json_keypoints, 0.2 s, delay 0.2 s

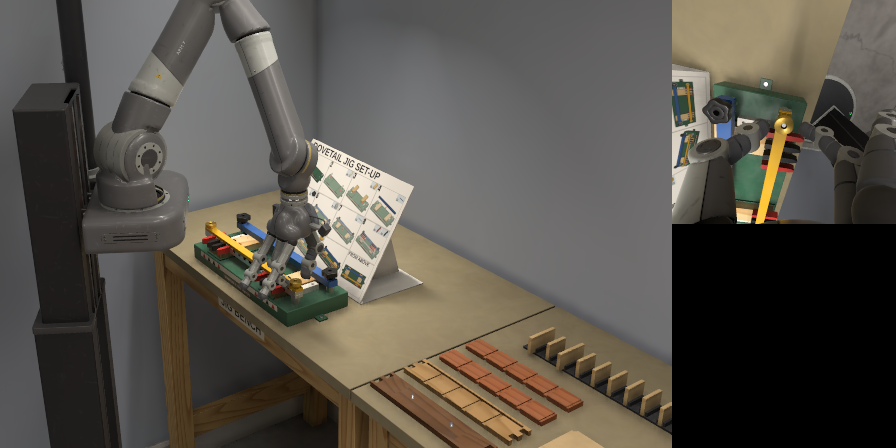R 399 -14 111, 0 0 -100, -78 -63 0, 39, tips 0 -32 176, 30 120 161, 0 30 178, -30 121 160. Base. Camera 299 -1865 1053, 9 91 -40, 99 -10 0
{"arm": {"points": [398.6, -14.8, 231.4, 421.4, 4.1, 111.4, 375.7, -33.0, 111.3], "thumb": [0.0, -32.1, 175.7], "index": [30.3, 120.1, 161.1], "middle": [0.0, 30.1, 177.9], "ring": [-30.3, 121.1, 160.2]}, "base": [0.0, 0.0, 0.000]}

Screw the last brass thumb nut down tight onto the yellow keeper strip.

{"arm": {"points": [398.0, -14.7, 223.7, 410.9, 11.9, 103.7, 385.3, -40.9, 103.6], "thumb": [0.0, -32.9, 175.6], "index": [30.3, 124.8, 156.8], "middle": [0.0, 30.1, 177.8], "ring": [-30.3, 125.2, 156.5]}}
